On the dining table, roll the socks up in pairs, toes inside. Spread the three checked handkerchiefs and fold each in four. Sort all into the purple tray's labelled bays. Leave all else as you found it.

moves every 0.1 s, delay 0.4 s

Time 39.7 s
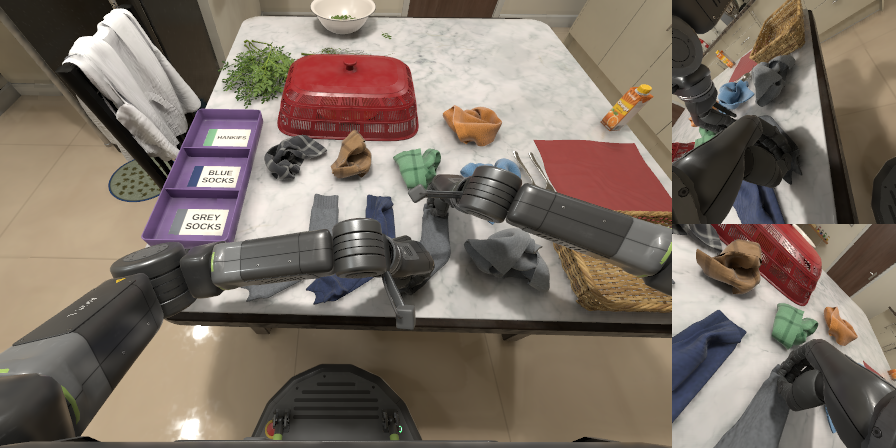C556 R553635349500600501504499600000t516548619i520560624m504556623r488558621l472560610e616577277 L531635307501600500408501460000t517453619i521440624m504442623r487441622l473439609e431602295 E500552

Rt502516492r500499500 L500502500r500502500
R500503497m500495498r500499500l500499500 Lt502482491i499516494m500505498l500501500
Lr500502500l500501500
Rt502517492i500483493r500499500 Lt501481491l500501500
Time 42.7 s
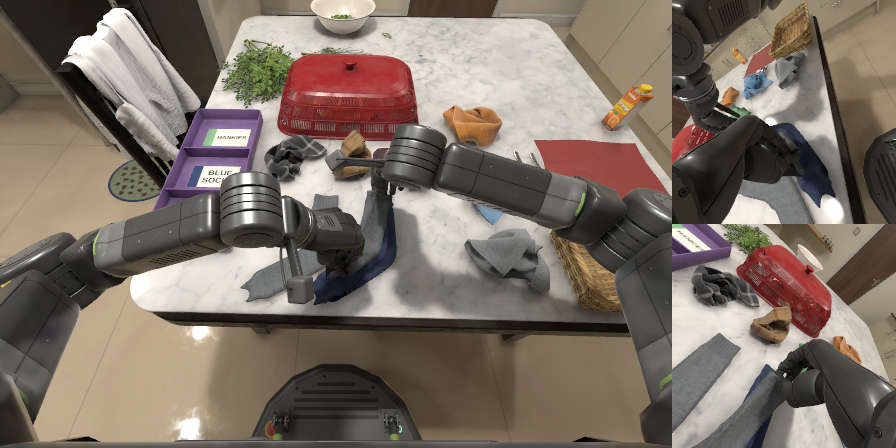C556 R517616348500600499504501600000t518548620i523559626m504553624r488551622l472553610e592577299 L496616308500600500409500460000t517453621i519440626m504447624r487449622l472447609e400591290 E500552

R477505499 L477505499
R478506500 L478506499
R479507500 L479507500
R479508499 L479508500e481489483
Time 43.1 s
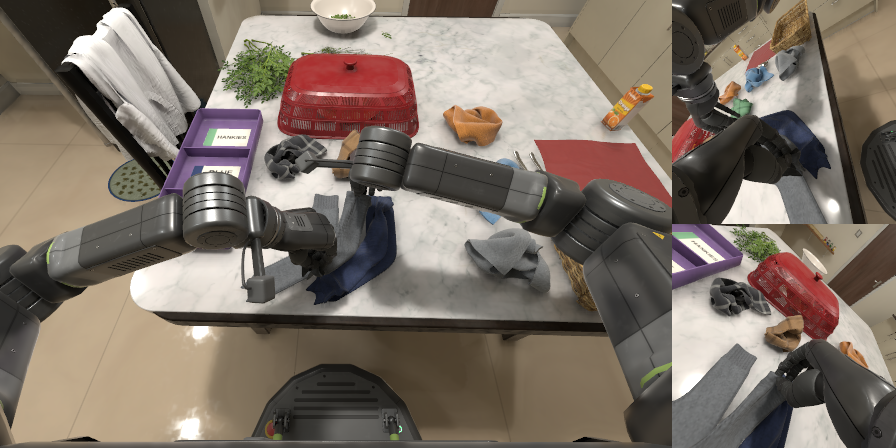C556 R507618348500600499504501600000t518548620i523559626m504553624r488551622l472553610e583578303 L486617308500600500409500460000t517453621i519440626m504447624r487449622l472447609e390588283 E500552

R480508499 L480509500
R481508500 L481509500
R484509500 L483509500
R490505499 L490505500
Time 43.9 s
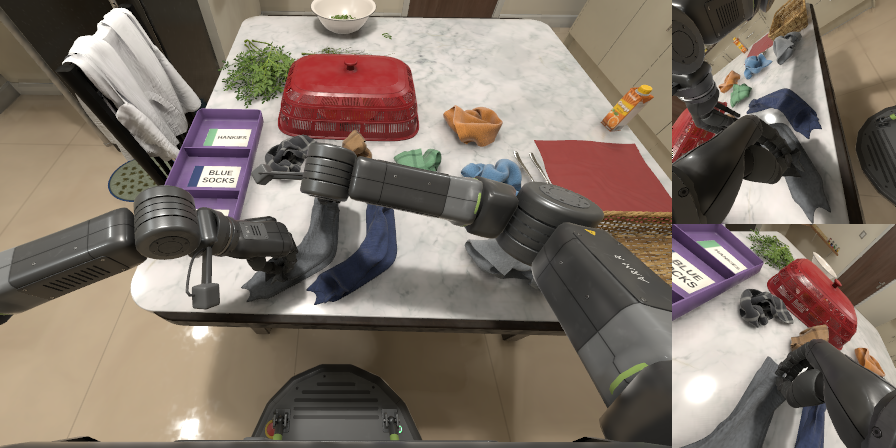C556 R492624349500600499504501600000t518548620i523559626m504553624r488551622l472553610e569582306 L470624309500600500409500460000t517453621i519440626m504447624r487449622l472447609e378582271 E500552

hold
R502500499 L501499499
L502499498
hold
hold
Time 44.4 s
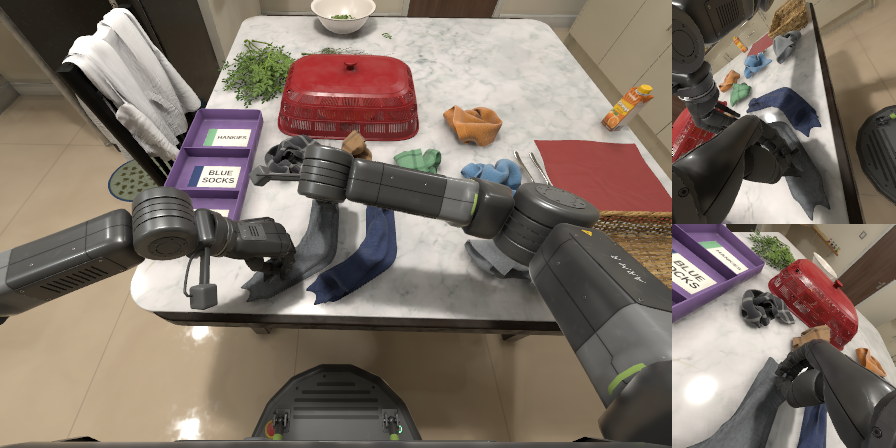C556 R491624349500600499504501600000t518548620i523559626m504553624r488551622l472553610e568583306 L470624309500600500409500460000t517453621i519440626m504447624r487449622l472447609e377582270 E500552

hold
R500503499e500498501 L500504500
R499507500 L499509500
R499509500 L498511499
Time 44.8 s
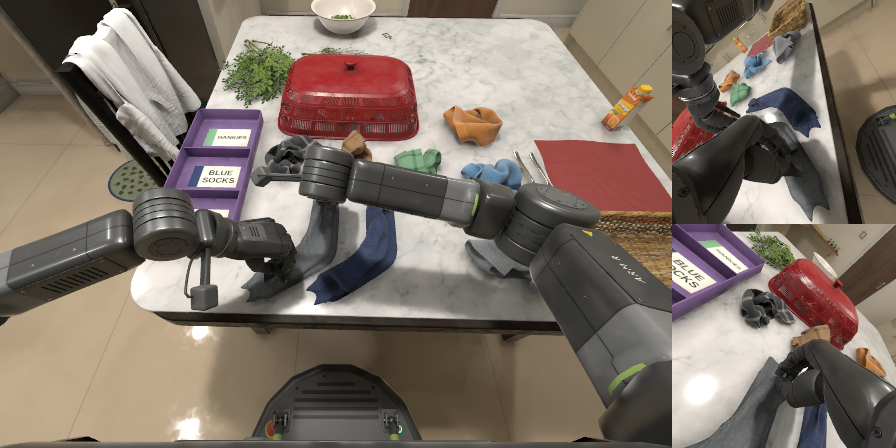C556 R492625349500600499504501600000t518548620i523559626m504553624r488551622l472553610e568583306 L470624309500600500408499460000t517453621i519440626m504447624r487449622l472447609e377582270 E500552

R499509500 L498510499501500500500
R499510499501500500500 L498511499
R499509500 L499511499
R498509500 L499510499
R498508500 L499510499
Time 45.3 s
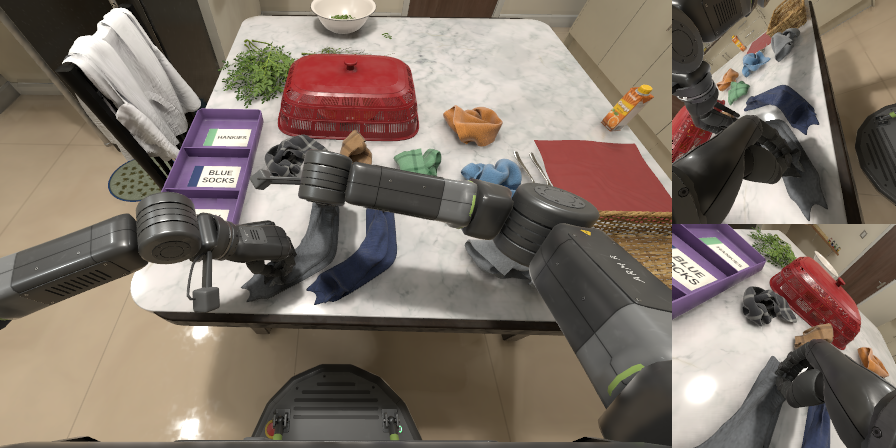C556 R491627349500600499504501600000t518548620i523559626m504553624r488551622l472553610e568583306 L470627309500600500408499460000t517453621i519440626m504447624r487449622l472447609e377583269 E500552

R499505499
hold
hold
hold
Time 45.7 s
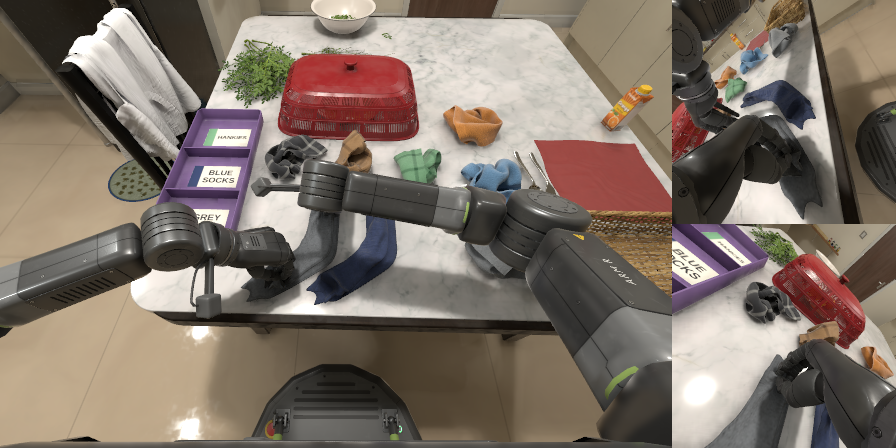C556 R490632349500600500504500600000t518548620i523559626m504553624r488551622l472553610e567585305 L469632309500600500408500460000t517453621i519440626m504447624r487449622l472447609e376584267 E500552

hold
R501500500 L500500499
hold
R501499499
Rt501517491i497482493m500495497 Lt502481491i501519493m500504498
R501499501t499507497i497488496m500498499r499503500l500503500 L500499499t500492497i501513496m500501500r500497500l500497500
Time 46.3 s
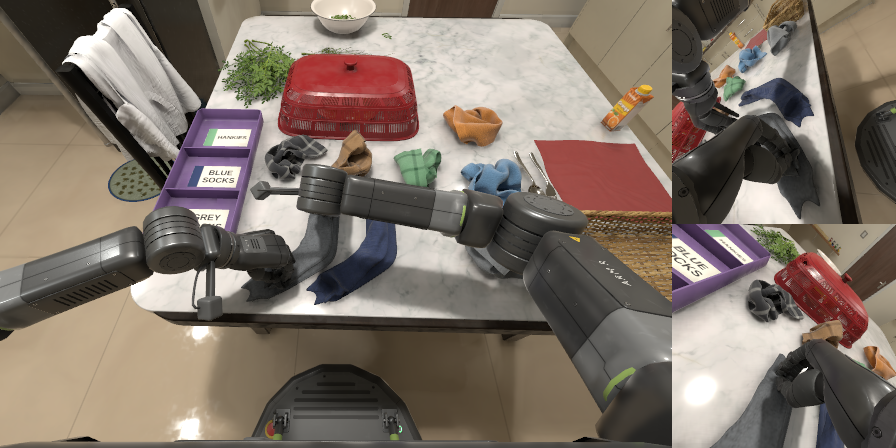C556 R490633349500600500504500600000t518548620i523559626m504553624r488551622l472553610e566586305 L469633309500600500408500460000t517453621i519440626m504447624r487449622l472447609e376584267 E500552

R501499502t498491503i498498499m500505501r500508500l500509500 L499499499t498508502i501503498m500494501r500493500l501494500
R501499502t498485504i498502499m500507501l500508500 L498499498t497515503i500499499m500492501r500493499l500492500
R501499501t498483504m500508501r500507500l500507500 L498500498t497515503m500493501r500493500l500494500
R501500502t499484502i499505500m500506500r500506500l501506500 L499500498t498515502i500495500m500494501r500493500l500493500
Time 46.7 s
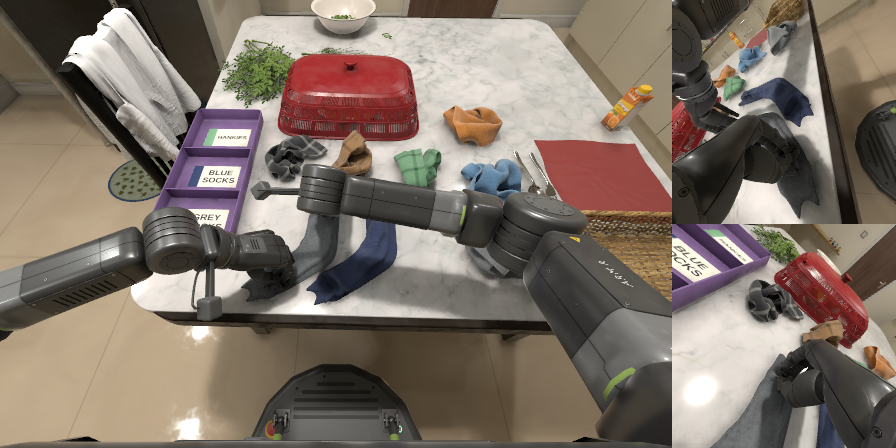C556 R490633349500600500504500600000t517548620i523559626m504553624r488551622l472553610e566586305 L468633309500600500409500460000t518452621i521440626m504447624r487448622l472447609e376584266 E500552

R501500502t499488501m500504500r500505500 L499499498i500496500m500495500r500494500l500494500
R501500502t500489500i500505500m500504500r500505500l500505500 L499499498t500508500i500495500m500495500r500495500l500494500
R501500501t500491500i501505500m500504500r500505500l500504500 L499500498t500506500i500496500m500496500r500496500l500495500
R501500502t500492500i501505500m500504500r500504500l500504500 L499500498t500506500i500496500m500496500r500496500l500496500
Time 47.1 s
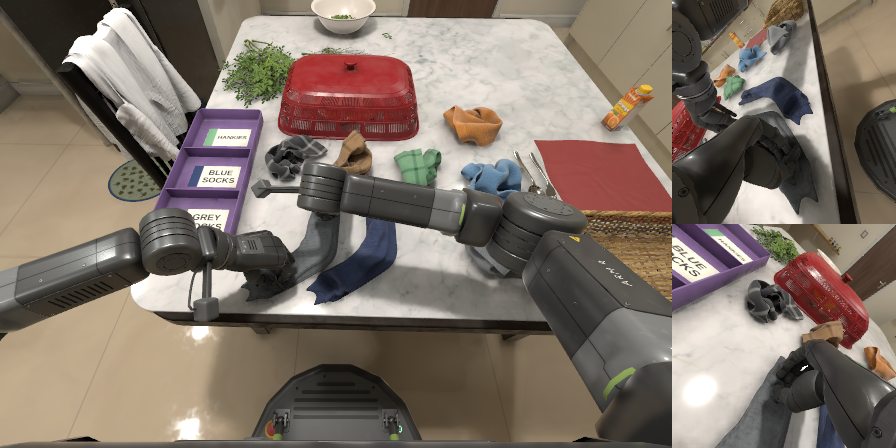C556 R490634351500600500504500600015t515532624i521561625m504562625r488561621l472564610e566586305 L467634309500600500409500460014t515468624i521439625m504439625r487439622l472437609e375584266 E500552

R501500502t500493500i500505500m500505500r500505500l500505500 L498499498t500507500i500495500m500495500r500495500l500495500
R501499502 L498499498t501506500i500495501m500494501
R501499501t500496500i500504500m500504500r500504500l500504500 L498500498t501502500i500495501m500494501r500496500l500496500
R501500501t500498500 Lt500499500
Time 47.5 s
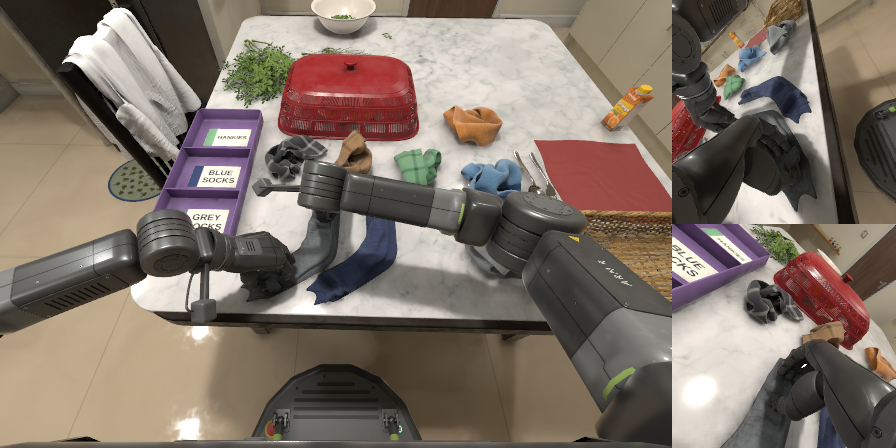C556 R490634351500600500504500600030t515521624i521566625m504566625r488567621l472569610e566586305 L467634308500600500409500460026t514476624i521434625m504434625r487433622l472431609e375583265 E500552

R501500501t501500500 L499499499t500498500
Rt501501500 Lt500498500
Rt501503500 Li499498499
Rt500504500 L501500499
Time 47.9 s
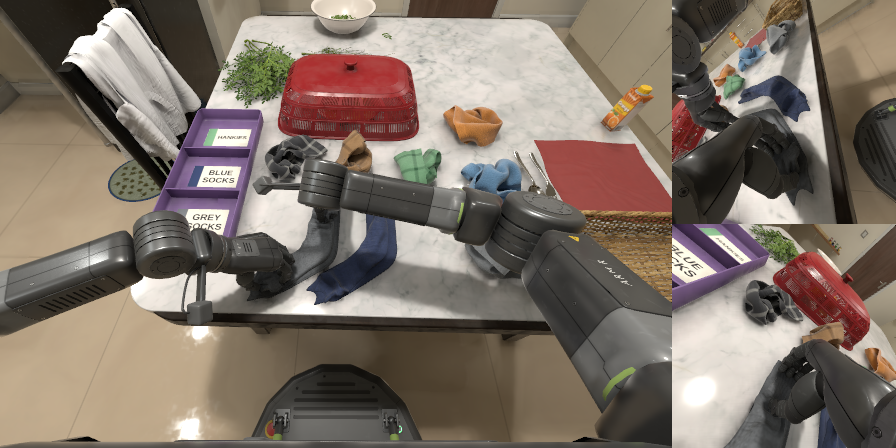C556 R490634353500600500504500600041t515516624i521572625m504572625r488572621l472574610e566586305 L465634308500600500409500460037t515481624i521429626m504428625r487428622l472426609e374582264 E500552

Rt500504500
Rt500504500 L501499499m501500500
R501496500t500504500 L501496499t500498500r500503500l500503500
R501493500 L501491499t500493499i500502500m500502499r500504500l500504500
R501489500 L501488500t500490498i500504500m500503499
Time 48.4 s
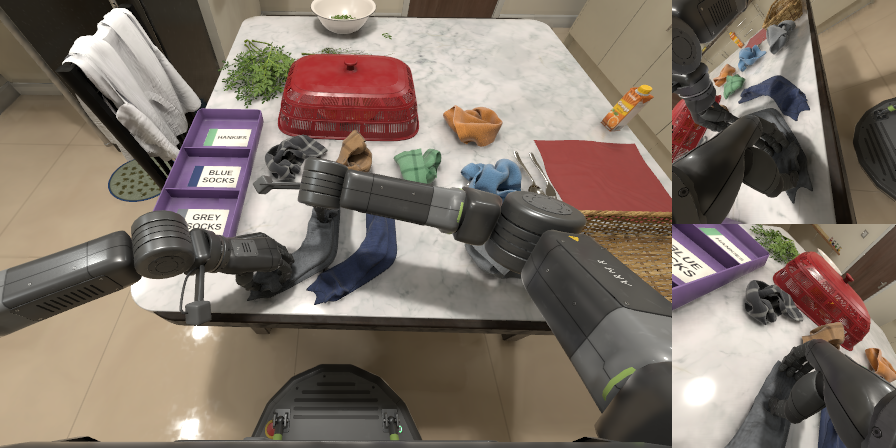C556 R490634353500600500504500600040t515517624i521573625m504572625r488573621l472574610e566586305 L465634308500600500409500460037t515479624i521427625m504427625r487427622l472425609e374582264 E500552

R501488499 L501488500r500502500l500502500
R501486499t500499500 L501489499t500506501i501499501m500499501r500496500l500496500
R501484499 L500490499r500496500
R503482498501496500500 L500491499
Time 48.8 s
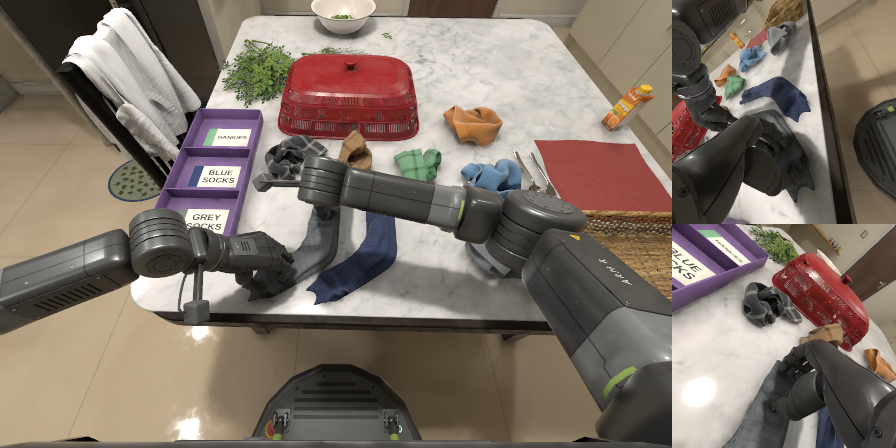C556 R490632353500600500504500600035t515522624i521573625m504572625r488573621l472574610e566585305 L465631307500600500409500460029t515473623i520428625m504429625r487431622l472429609e374581264 E500552

R506482497501491500500 L500491499
R512481494500488500500 L499492498
R518479492500487500500 L497492497
R523477490500486500500e534485497 L495493497
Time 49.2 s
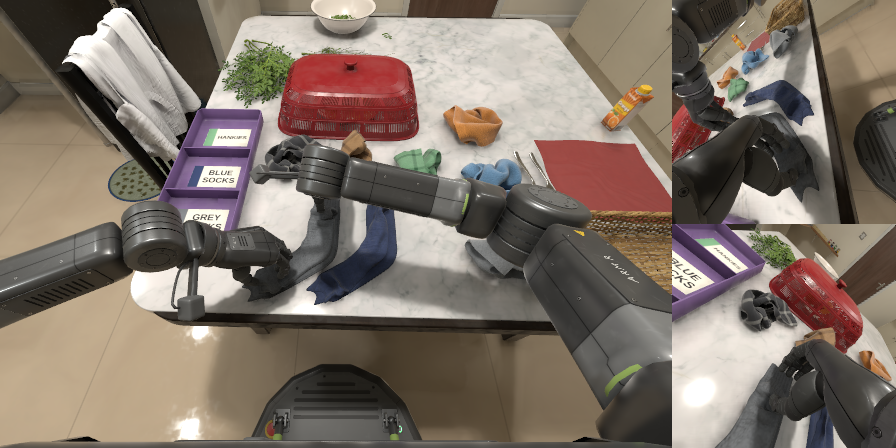C556 R490627353500600500503500600036t515521624i521573625m504572625r488573621l472574610e566583306 L465628307500600500409500460034t515477624i521428626m504428625r487428622l472425609e373580265 E500552

R527475489500486500500e538483494 L494493496
R531473488499487500500 L494494496
R533473486499487500500 L493494496
R524480490500491500500 L495496497
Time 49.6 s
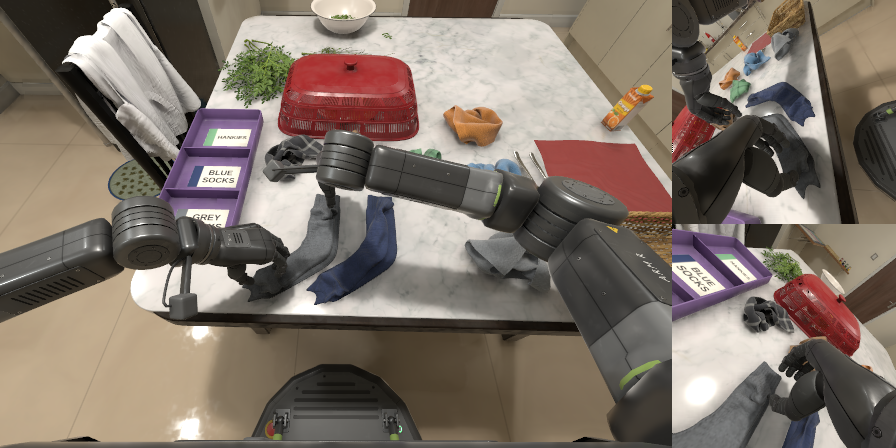C556 R497618350500600501484499599036t515521624i521573625m504572625r488573621l472574610e578578305 L464625307500600500409500460036t515478624i521427626m504428625r487427622l472425609e372578264 E500552

R511491495
hold
hold
hold
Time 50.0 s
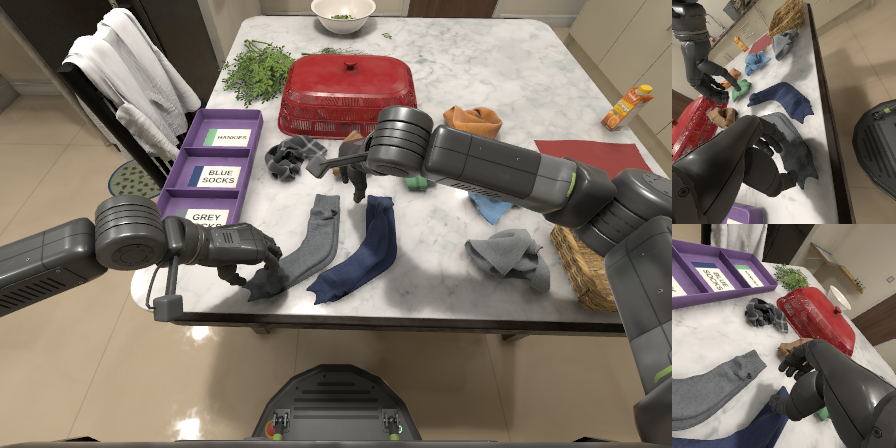C556 R508609346500600501468500595036t515521624i521573625m504572625r488573621l472574610e590573302 L461623306500600500409500460036t515478624i521427626m504428625r487427622l472425609e370575262 E500552

hold
R515498498500499500500 L498500498501499498500i500501500l500501500
R528498498500498500500 L496502497502498496500t500499500m500501500r500501500
R535497497500497501500 L495504496502498496500
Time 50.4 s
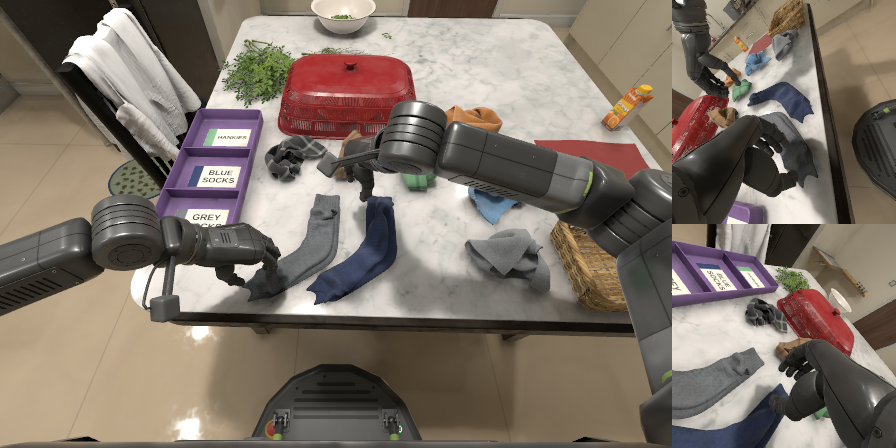C556 R509608345500600500467500594036t515521624i521573625m504572625r488573621l472574610e593572301 L461623306500600500409500460036t515478624i521427626m504428625r487427622l472425609e369575261 E500552

R536497497500497501500 L495504496502499496500i500501500l500501500
R535497497500497500500e529491479 L495505497502498495500r500501500
R534497497499498500500e528490478 L495505497502498495500i500501500r500501500
R534496497499498500500e526490477 L496505497503498495500t500499500m500501500l501501500
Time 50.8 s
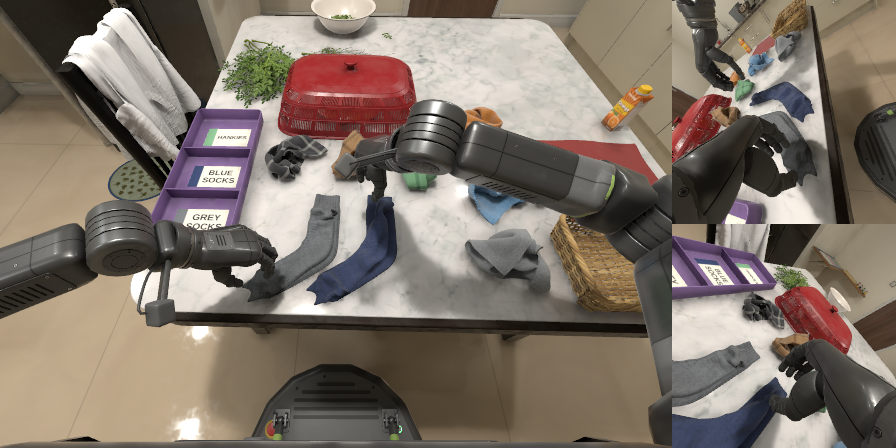C556 R518607345500600500464500593036t515521624i521573625m504572625r488573621l472575610e601571296 L459624305504600502409504458034t515478624i521428626m504428625r487428622l472426609e367573257 E500552

R534496497500497500500 L497505498503498496500i500501500r500501500
R534496496500497500500 L498506499502498496500t500496499i500503499
R534497496500497500500 L498506499502498496500t500499500i500501500m500501500l500501500
R533497497500497500500 L499506499501499497500
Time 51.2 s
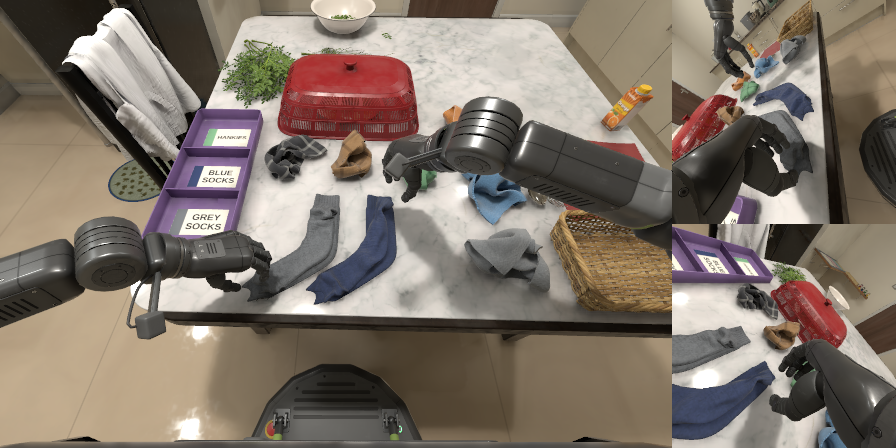C556 R532607344500600500461500592036t515521624i521573625m504572625r488573621l472575610e612568287 L457626304511599505411512456033t515477624i521429626m504429625r487429622l472427609e365570252 E500552

R532496497500497500500 L500506499
R533495496500496500500 L501506500
R533495496499496500500 L500507500
R533495496500496500500 L500507500
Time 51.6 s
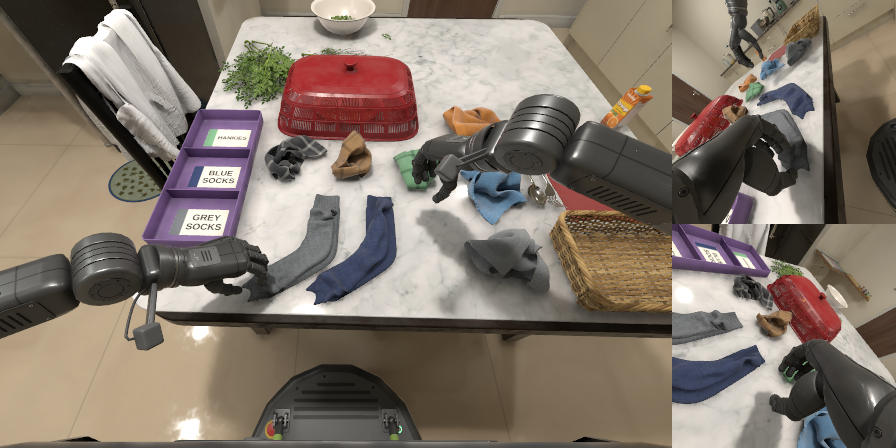C556 R545605343500600500457500590036t515521624i521573625m504572625r488573621l472575610e621564276 L456629304516598508413518454030t515476624i521431625m504430625r488430622l473428609e364569249 E500552

R530495496500496500500 L500506500
R519497497 L500504500
hold
hold
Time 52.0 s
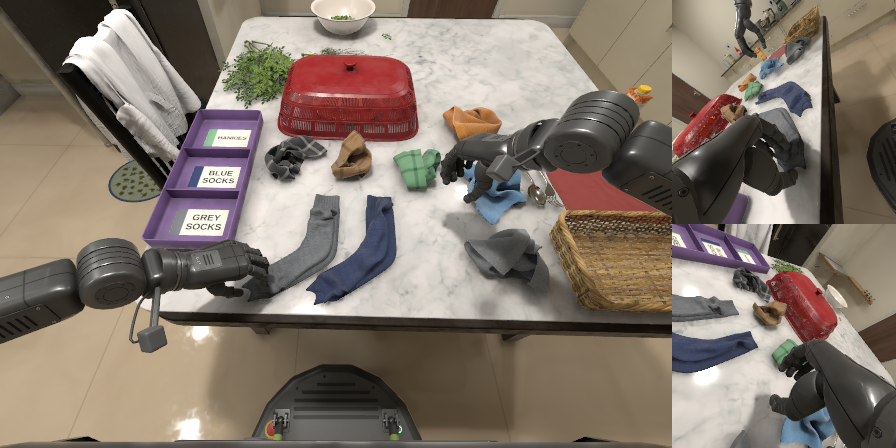C556 R557604341500600500452500588036t515521624i521573625m504572625r488573621l472575610e626561268 L457632304516598508413518454030t515476624i521431626m504430625r488430622l473428609e364570249 E500552

L500499500
hold
hold
hold
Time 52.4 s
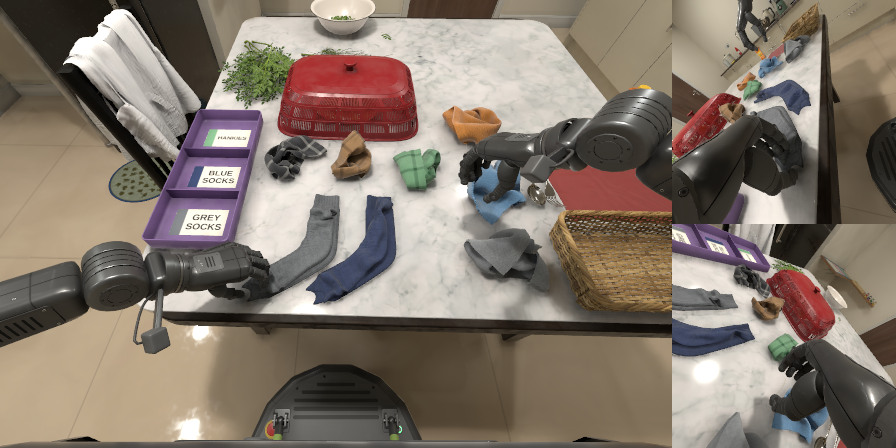C556 R563603340500600500450500587036t515521624i521573625m504572625r488573621l472575610e629559262 L456633304516598508413518454030t515476624i521431626m504430625r488430622l473428609e364571250 E500552

R499500500
L499499501
hold
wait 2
L500500500
